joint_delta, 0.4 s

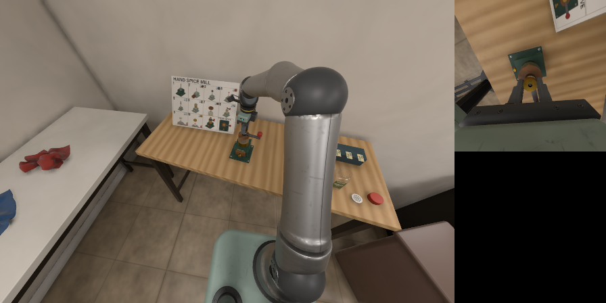R joints -12 31 6 90 -3 59 127, 575 160 170, 0 1 -100, 95 -32 0, 27. Torso joints 550. Base. Head 9 51. Camera 7 162 695, 62 9 -78, 15 -99 0

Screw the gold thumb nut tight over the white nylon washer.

R460498444502532496705473
